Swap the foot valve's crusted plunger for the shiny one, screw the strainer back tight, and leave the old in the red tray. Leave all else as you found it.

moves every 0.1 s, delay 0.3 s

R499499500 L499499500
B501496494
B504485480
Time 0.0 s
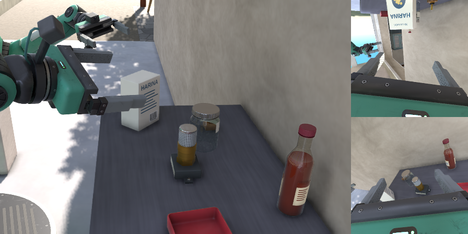C526 R481552396576518562555533423110e390621362 L455570529564508424576478562110e341611593

B508471462
B510461450
B511457445
B510460447
B508468456
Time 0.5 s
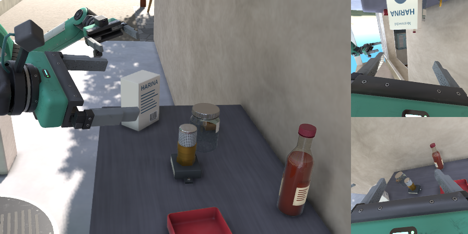C526 R480552378581518556548533419110e388621354 L465570513558508419581478555110e353611588

B505480473
hold
hold
hold
hold
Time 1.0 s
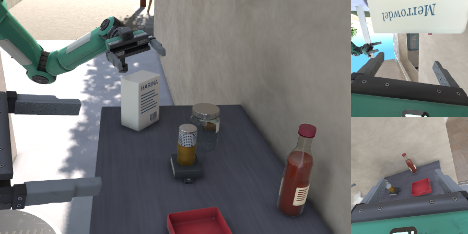C526 R476553342589518543535534413110e380621332 L482570478545508411588478542110e385611568

hold
hold
hold
L500497499501501499500
L501494497504503499500
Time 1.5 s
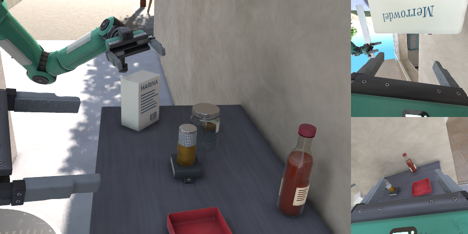C526 R476552343589518543535533413110e379621332 L482570479545508411588478542110e386611568

L502491493507505498500
L503489491510507497497
L503489489512509497500
L504491488513509497500
L504494488513509496500
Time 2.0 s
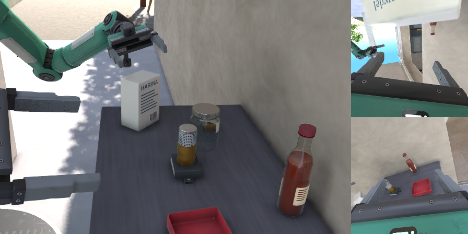C526 R476552344589518543535533413110e380621332 L483567476538516409590472533108e395606569

L504497488512509496496
L505500487512509497500
L506502484514510496497
L508503482515511496500
L508504482514511496500
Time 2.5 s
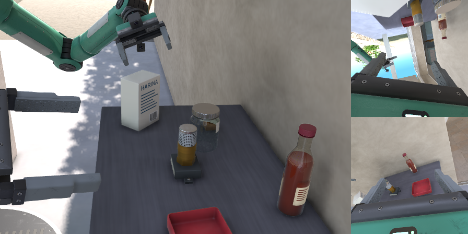C526 R476552344589518543535533413110e380621332 L486565470525534410592462511103e409598569

L507505485514510496500
L505505488514510496496
L505506489515511496500
L506507489515510496497
L507507487514510495500
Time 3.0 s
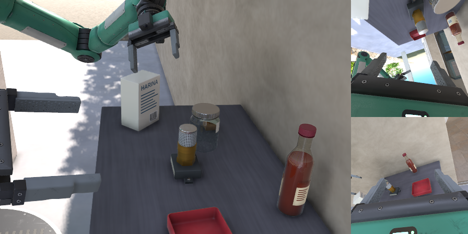C526 R476552344589518543535533413110e380621332 L490568461511557419588457481096e427587562

L508508485514511496500
L509510484515511496500
L510511483514510496496
L511512481514510495500
L512512481515510495500
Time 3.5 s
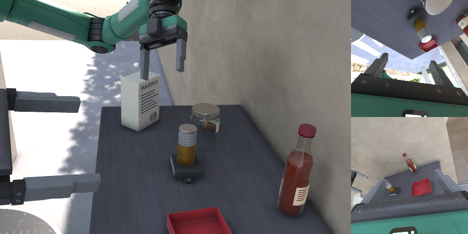C526 R476552344589518543535533413110e379621332 L495572453500578437578461452093e441575552

L511511483515510496500
L509510485514510496495
L509509486514511495500
L509508487514511495500
L510508486514510496500
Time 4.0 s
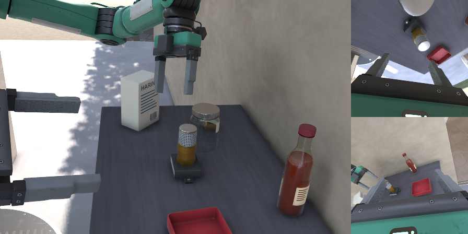C526 R476552343589518543535533413110e379621332 L502580443496592462564473428084e453564536

L510508486514510496497
L508507488513509496500
L507506491511507496500
L505503494507506497500
L503501496504507498500
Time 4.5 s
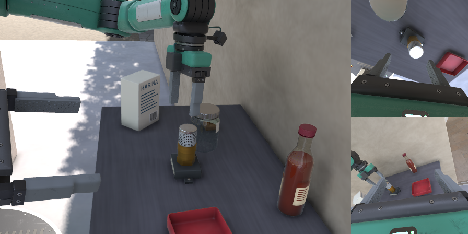C526 R476553343589518543535533413110e380621332 L508585435498600492545494411081e460552516

L500500498502523499500
L499500500500542500500e501493499
L499499501499550500500
L499499501499551500500
L499499501500552500500
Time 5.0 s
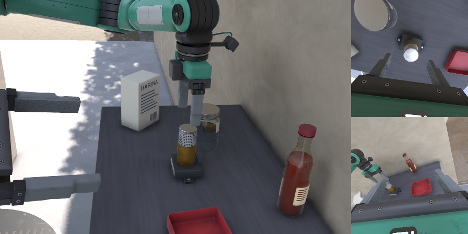C526 R476552343589518543535533413110e380621332 L510587432500600500517500401081e461549510

L499498501500552500500e501493499
L499498501500551500500
L499499501500552500500
L499499500499552500500
L499499500499551500500e501495499
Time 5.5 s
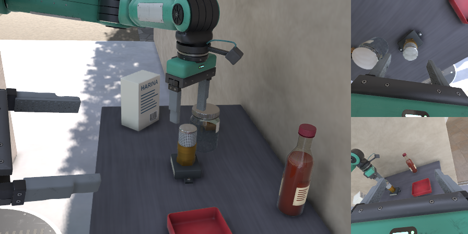C526 R476552343589518543535533413110e380620332 L510587432500600500427500432081e461545511

L499499501500551500500
L499499501500551500500
L499499501500552500500e500495500
L499499501500552500500
L499499501499552500500
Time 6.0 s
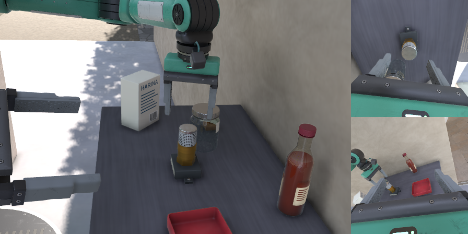C526 R476552343589518543535533413110e380621332 L510587432500600500403500524081e461543511

L499499500499548500500
L499499500500530500500
hold
hold
hold
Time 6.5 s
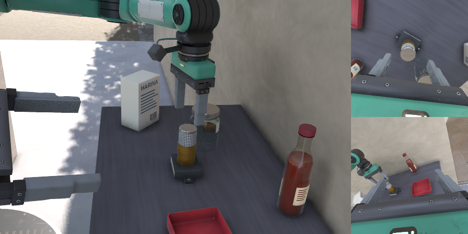C526 R476552344589518543535533413110e380621332 L511587432500600500461500592081e462542512

hold
L499498501
L498498502
L498498502
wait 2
L499499500499523500500e500497500
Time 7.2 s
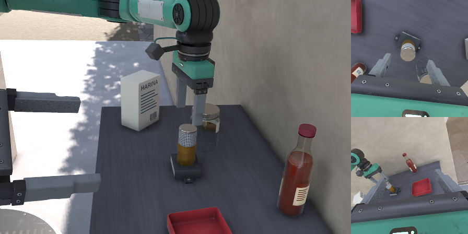C526 R476552343589518543535533413110e380621332 L510587432500600500464500593081e462542512

L499499500499545500500
L499498501500551499500
L499499501500549500500
L499501500500532500500e500499498
L499505499500514500500
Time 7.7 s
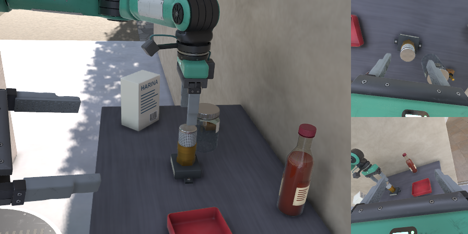C526 R476552343589518543535533413110e380621332 L510587432500600500498500600081e462541512

L500509499500510500500
L501514498499512500487
L500517498499515500500
L500519500500517499476
L499518500500516499500
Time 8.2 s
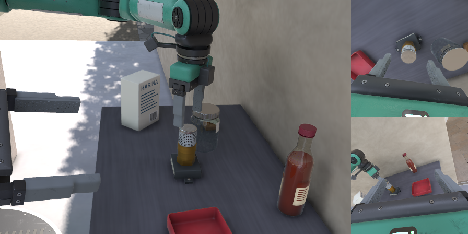C526 R476552343589518543535533413110e380621332 L510589432500600500550500587081e462541511

L499516501500513500497
L499511501500509500500
L499506501499505500478e500501500
L499502500
L499500501500496500500
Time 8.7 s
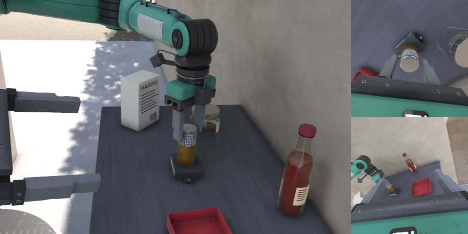C526 R476552343589518543535533413110e380621332 L511599431500600500572500569054e461546511

L499500501500476500500
L499500501500455500500
L499500501500447500490
L499500501500445500500e500502498
L499500501500445500500
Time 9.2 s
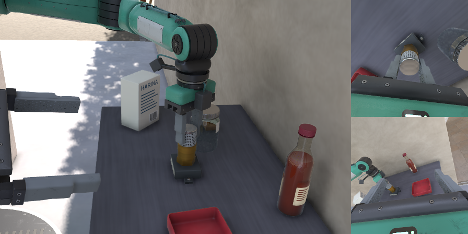C526 R476552343589518543535533413110e380621332 L511601431500600500564500577039e461547511

L499500500500445500500
L499500500500445500500
L499500500500444500500e499505498
L499500500500444500500
L499500500500445500500
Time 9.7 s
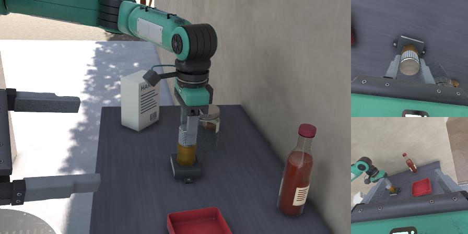C526 R476552344589518543535533413110e379621332 L511601431500600499468501595039e461549511

L499500500500445501500e499505497
L499500500500445501500
L499500500500445501500
L500500500500445501500
L500500500500445501500e499506495
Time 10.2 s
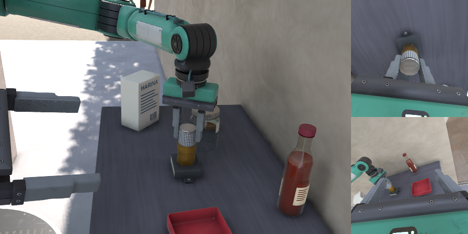C526 R476552344589518543535533413110e380621332 L511601432501600500402501519039e460552510

L500500500500445501500
L500500500500445501500
L500500500500445500500
L500500500500445500500e498506497
L500500500500445500500
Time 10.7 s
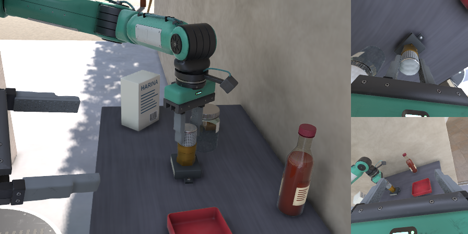C526 R476552344589518543535533413110e380621332 L511601431501600500434500425039e460556509

L500500500500444500500
L500500500500445500500
L500500500500445500500e498507495
L500500501500445500500
L500500501500444500500
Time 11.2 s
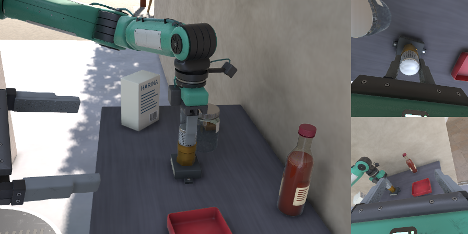C526 R476552343589518543535533413110e380621332 L511601431501600500532500405039e459560508

L500500501500444500500
L500500501500445500500e497509493
L500500501500449500500
L500500501500467500500
hold
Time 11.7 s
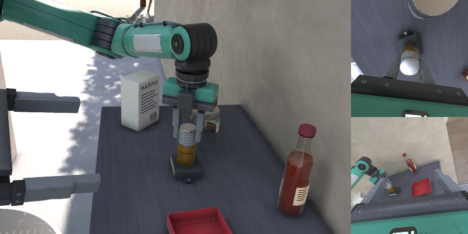C526 R476552343589518543535533413110e380621332 L511600431500600500598500480039e457566505

hold
hold
L499500501500500500512
L499500501500505500500
L499500501500524500500
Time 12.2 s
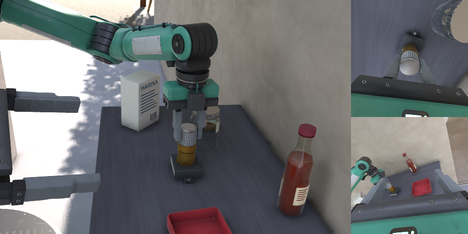C526 R476552343589518543535533413110e380620332 L511600431500600500596500528039e456568504

L499499501500543500500e504489504
L499498501500551500500
L499498501499553500500
L499499501499554500500
L500499500500554500500e504487502
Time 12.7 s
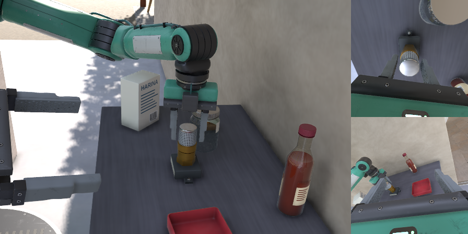C526 R476552343589518543535533413110e380620332 L511601431501600500599499483051e457566505

L499499500500554500500
L499498501500553500500
L499499501500553500500
L499499501500553500500
L499498501500553500500e502490502
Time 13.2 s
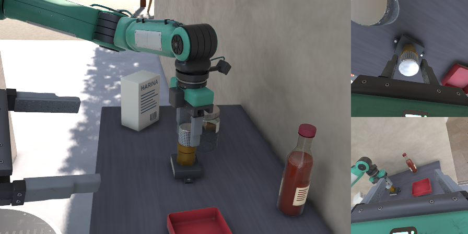C526 R476552343589518543535533413110e380621332 L511601431501600500535500406051e459560508

L499498500500554500500
L499499500500553500500
L499499500500553500500
L499499501500554500500e502491500
L499499501500553500500
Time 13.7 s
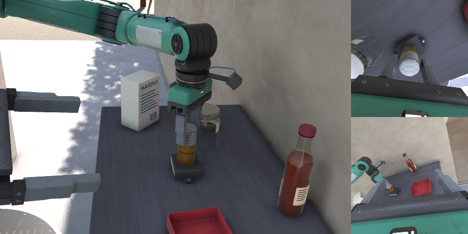C526 R476552343589518543535533413110e380620332 L511601431501600500439500421051e460556509

L499499501500554500500
L499499501499550500481
L499499501500532500500
L499499501500510500500
L499499501500481500500e501499497
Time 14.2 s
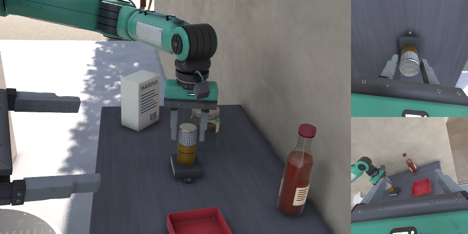C526 R476552343589518543535533413110e379621332 L511601431500600500401500512051e460552510

L499499501500457500500
L499498501500447500500
L500499500500445500500
L500499500500446500500e499504497
L500499500500446500500
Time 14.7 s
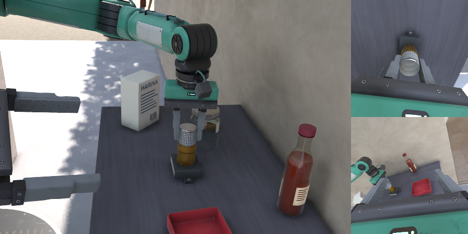C526 R476552343589518543535533413110e380621332 L511601431500600500401500488039e460552510

L500499501500446500490
L500499501500446500500
L500499500500445500500
L500499500501446500500e498506495
L500499500501446500500
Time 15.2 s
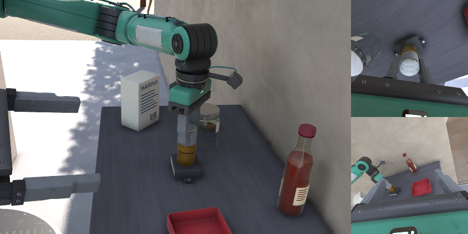C526 R476552343589518543535533413110e380621332 L511601431500600500461500408038e460556509

L499499500501446500500
L499499501501446500500e498507495
L499499500501446500500
L499499500501446500500
L499499500500446501500
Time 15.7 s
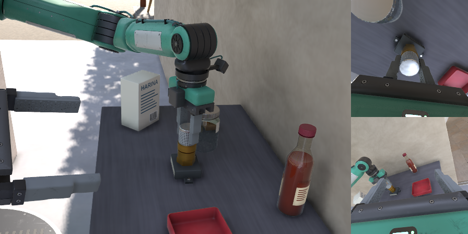C526 R476552344589518543535533413110e380621332 L511601431501600499560499420038e458561508

L499499500500446501500e497508493
L499499500500449501500
L499499500500468501500
hold
hold
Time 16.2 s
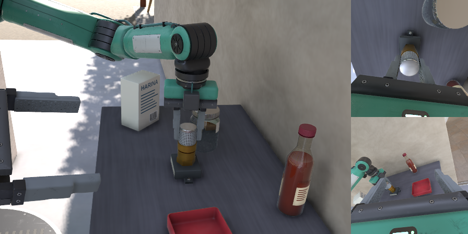C526 R476552343589518543535533413110e380621332 L511600431501600500599499511038e457566505

L499499500500500501500
hold
L499499500500501501512
hold
L499499500500506501500
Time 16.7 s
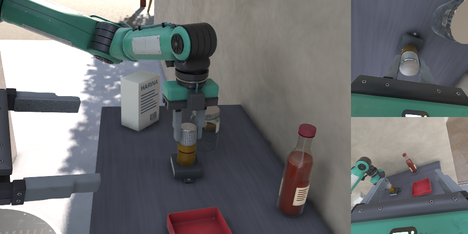C526 R476552344589518543535533413110e380621332 L511600431501600500596499529038e456568504

L499499501500525500500
L499499501500544500500e504489504
L499498501500552500500
L499498501499554500500
L499499501499554500500
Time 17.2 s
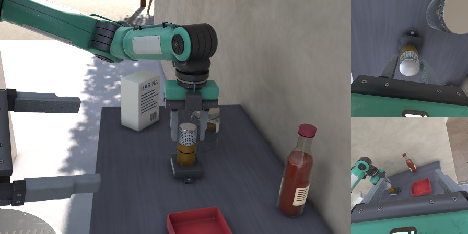C526 R476552343589518543535533413110e380621332 L511601431500600500600500503050e457567505

L499499501500553500500e504487502
L499499500500553500500
L499498500500553500500
L499499501500553500500
L499499501500554500500
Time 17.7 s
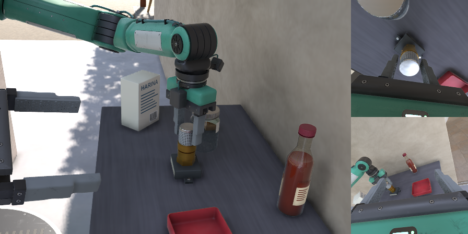C526 R476552344589518543535533413110e380621332 L511600431501600500554500416050e458561508

L499499501500554500500e502490502
L499499500500553500500
L499498500500554500500
L499499501500553500500
L499499501500553500500
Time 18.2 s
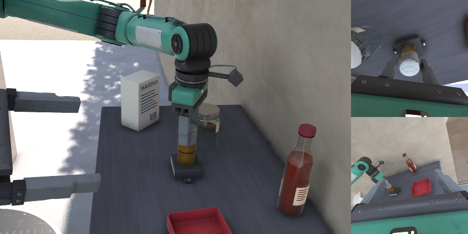C526 R476552343589518543535533413110e380621332 L511601431501600500456500410050e460556509

L499499501500554500500e502492499
L499499501500554500500
L499498501500550500481
L499499501500533500500
L500499501500510500500
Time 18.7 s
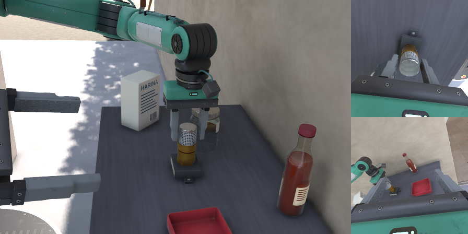C526 R476552343589518543535533413110e379621332 L511600431501600500400501491050e460553510

L500499501500480500500e500500498
L500499501500456500500
L500499501500446500500
L500499501500445500490e499505498
L500499501500445500500
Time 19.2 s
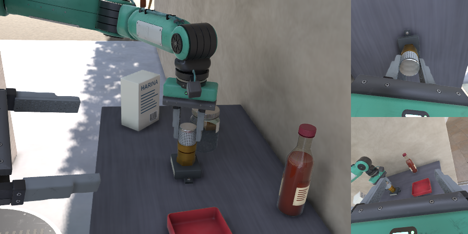C526 R476552343589518543535533413110e379620332 L511600431500600500400500498038e460552510

L500499501500444500500
L499499501500444500500
L499499501500445500500e499505497
L499499500500446500500
L499499500500445500500
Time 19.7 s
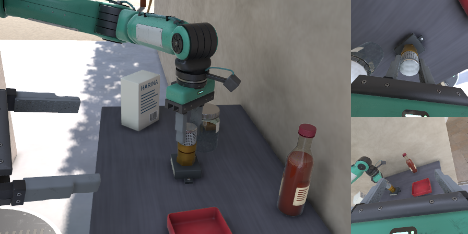C526 R476552343589518543535533413110e380621332 L511600431500600500442500418038e460555509

L499499500500445500500
L499499500500445500500
L499499500500447500500e498507495
L499499500500446500500
L499499500501446500500
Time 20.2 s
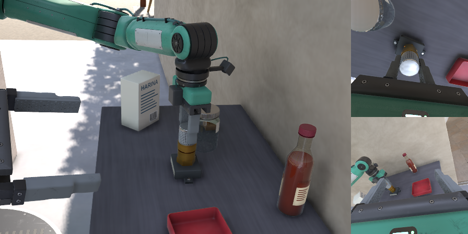C526 R476552344589518543535533413110e380621332 L511600431500600499542499409038e459559508

L499499500501445500500e498507493
L499499500500446500500
L499499500500450500500
L499499500500469501500
hold
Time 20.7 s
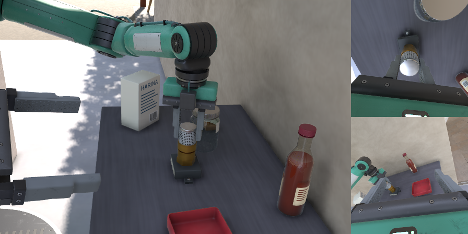C526 R476552344589518543535533413110e380621332 L511600431501600500600499501038e457565506

hold
L499499500500500500500
hold
hold
L499499500500502501512
L499499500500506501500
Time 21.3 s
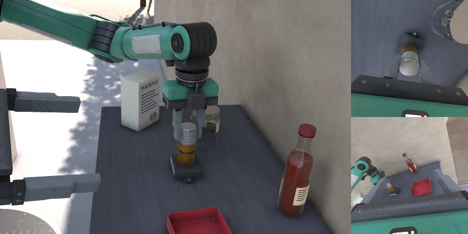C526 R476552344589518543535533413110e380621332 L511600431501600500596499529038e456567505

L500499500500524500500
L499499501500544500500e504488504
L499499502500552500500
L499499501499553500500
L499499500499553500500
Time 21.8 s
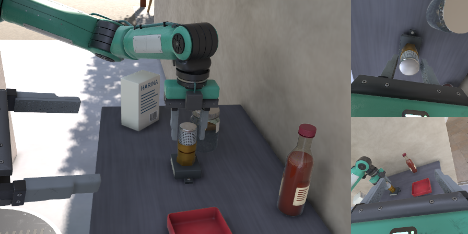C526 R476552343589518543535533413110e380621332 L511600431500600500600500503050e457566504

L499499501500554500500
L499498501500554500500e503488503
L499498501499553500500
L499499501499553500500
L499499500500553500500
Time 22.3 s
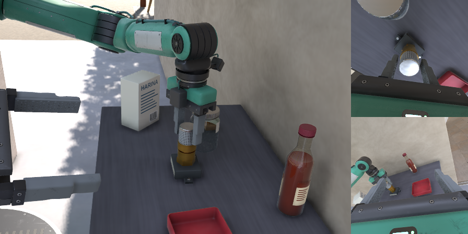C526 R476552343589518543535533413110e380621332 L511600431500600500554500416050e458561507

L499499500500554500500e502491500
L499499501500554500500
L500498501500554500500
L499499500500554500500e501492500
L499499500500553500500
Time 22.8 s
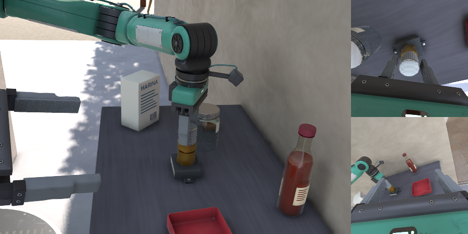C526 R476552343589518543535533413110e380621332 L511600431500600500456500410050e460556509

L499499501500553500500
L499499501499554500500
L499499501499550500482e501493502
L499499501500533500500
L499498501500509500500
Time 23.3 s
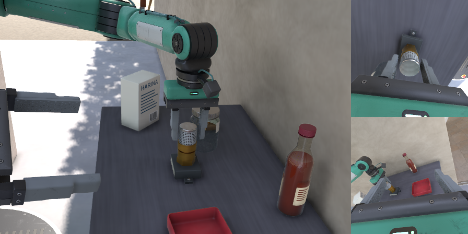C526 R476552343589518543535533413110e380621332 L511600431500600500400500491050e460552510

L500498500500481499500
L500498500500457499500
L500498500500447500500
L500497500500444500490e499504497
L500497500500444500500
